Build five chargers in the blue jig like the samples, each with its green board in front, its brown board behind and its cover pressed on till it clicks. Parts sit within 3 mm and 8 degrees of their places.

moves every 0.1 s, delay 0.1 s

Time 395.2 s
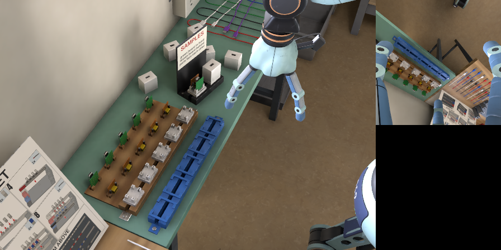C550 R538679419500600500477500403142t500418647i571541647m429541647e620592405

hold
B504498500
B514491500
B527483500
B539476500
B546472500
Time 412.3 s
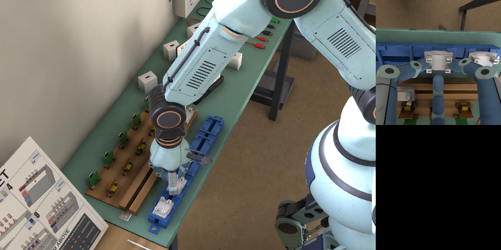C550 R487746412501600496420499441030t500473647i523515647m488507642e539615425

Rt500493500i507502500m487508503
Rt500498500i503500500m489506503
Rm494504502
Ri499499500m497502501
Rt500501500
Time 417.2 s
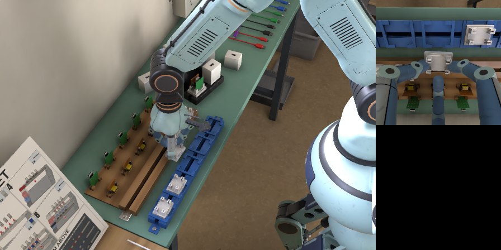C550 R489738431500600499418500443026t500475646i519514646m488507642e545610433

R511505494
R503505498
hold
hold
hold
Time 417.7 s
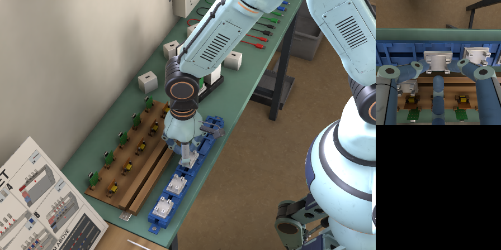C550 R495740429501600498418500442026t500475646i520513646m488507642e547609432

hold
R500501500498499500500
R501502500497498500500
R501504500498498500500
R500505500
R500505500
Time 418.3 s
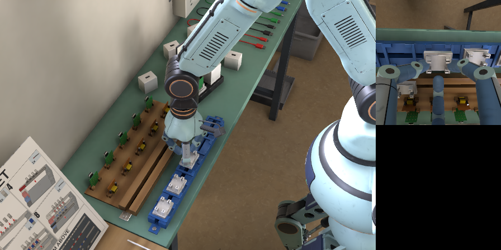C550 R495741429501600495419498441026t500475646i520513646m488507642e546610433

R500505500i493488495
R500505500
R500505500
R500505500
R500505500
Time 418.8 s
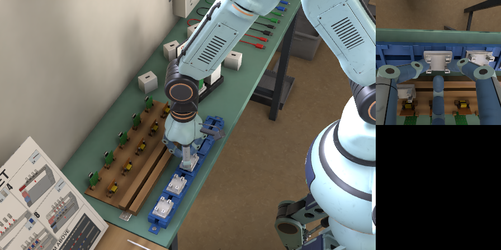C550 R495744429501600495420498441026t500475646i521512646m488507642e544611433

R500504500
R500503500
hold
R500500500
hold
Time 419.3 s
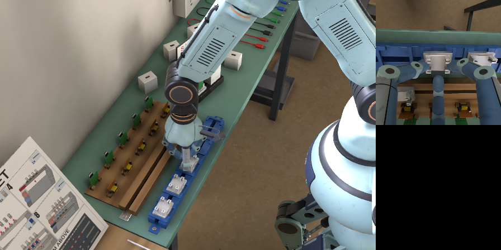C550 R495745429501600495419498441026t500475646i520512646m488507642e544612433

hold
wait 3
R501501500t500507498i493492497
Rt500503499i498496499
R500501500t500499500i501500500m499500500
Rt500497500i503501500m497502500
